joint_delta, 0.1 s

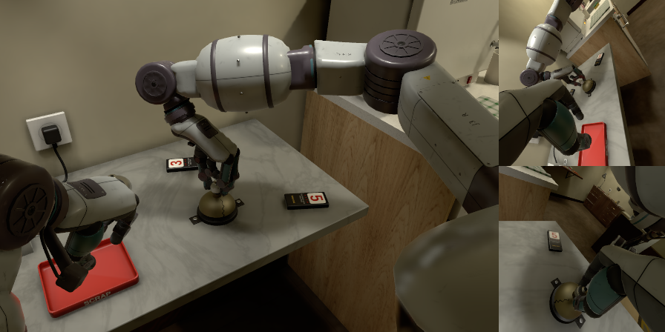R joints -40 139 69 79 121 -113 -152, 741 -307 78, 0 3 -100, -99 -15 -1, 9, tips 22 37 153, 23 77 155, 9 56 79. L joints 95 27 -34 119 71 -94 -17, 671 7 187, 32 -1 -95, -15 99 -6, 19, tips 21 -31 153, 22 -85 155, 9 -54 93. Torso joints 290. Camera 243 200 640, 51 -64 -58, -77 -64 2

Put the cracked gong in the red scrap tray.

R519514475534431484376491t500513496i502486495m500500500 L497501499501499502499500t500500500i500500500m500500500 T502
